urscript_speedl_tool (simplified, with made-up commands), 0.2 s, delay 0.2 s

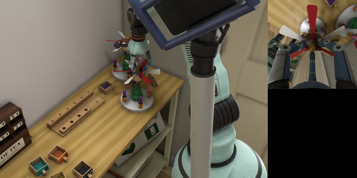R 27 830 1104, 0 100 -1, 50 1 86, 40, tips 0 -28 147, 24 14 146, -24 14 147. Base. Camera 1815, 1 65 76, 100 -1 0

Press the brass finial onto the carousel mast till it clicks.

speedl(in_tool([-0.002, 0.000, -0.015, 0.00, 0.00, 0.00]), a=5)
rq_move(183)
set_thumb([0.000, 0.000, 0.000])
set_index([0.000, 0.000, 0.000])
set_middle([0.000, 0.000, 0.000])
set_base([0.000, 0.000, 0.00])
